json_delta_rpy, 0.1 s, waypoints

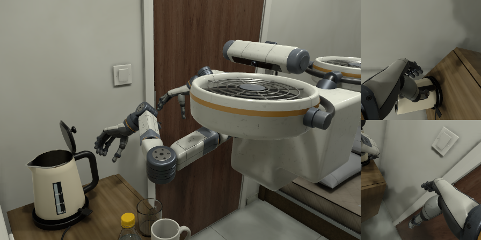R 407 143 1044, 9 20 -97, 83 52 19, 96, tips 15 -12 123, 21 106 124, 4 106 125, -13 107 122, -28 104 102. L 353 466 955, -10 54 -83, -98 -18 0, 51, tips 15 -14 124, 21 -80 125, 4 -80 125, -12 -81 122, -27 -83 109. Camera -504 819 1448, 73 -58 -36, -62 -79 2

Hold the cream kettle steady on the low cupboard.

{"right": {"position": {"x": 1.6, "y": -0.7, "z": 0.7}, "rotation": {"roll": -0.4, "pitch": 0.5, "yaw": -1.0}}, "left": {"position": {"x": -1.1, "y": -0.5, "z": 0.0}, "rotation": {"roll": -0.7, "pitch": 0.0, "yaw": -0.3}, "grip": 0.55, "thumb": {"thumb_x": 0.0, "thumb_y": 0.8, "thumb_z": -0.3}, "index": {"index_x": 0.0, "index_y": -0.4, "index_z": 0.0}, "middle": {"middle_x": 0.0, "middle_y": -0.3, "middle_z": 0.0}, "ring": {"ring_x": 0.0, "ring_y": 0.2, "ring_z": 0.0}, "little": {"little_x": 0.0, "little_y": -0.1, "little_z": 0.0}}}
